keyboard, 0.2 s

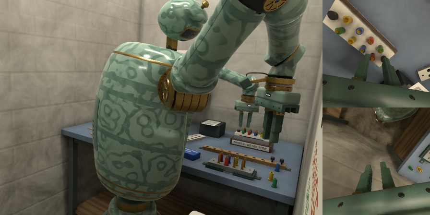R 294 173 632, -1 100 0, -20 0 98, 19. L 449 296 1275, -1 100 0, -100 -1 2, 28. Base. Camera 1203, 1 18 98, 100 -7 0

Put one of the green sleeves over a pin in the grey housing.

L> d9 f1 w46 q4
